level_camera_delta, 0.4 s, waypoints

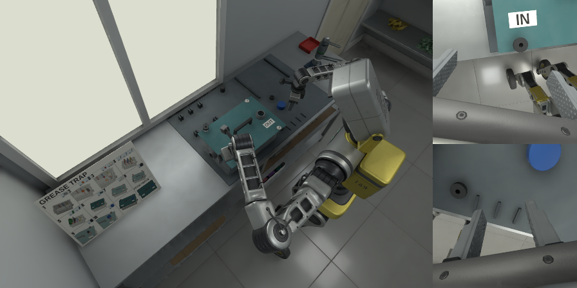R 413 1089 898, 0 100 0, 29 0 96, 49. L 80 911 490, -5 95 31, 93 -7 37, 110. Base. Camera 1219, 1 86 51, 100 -1 0

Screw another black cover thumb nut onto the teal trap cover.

R478532454500413500500 L500500500 B500500500
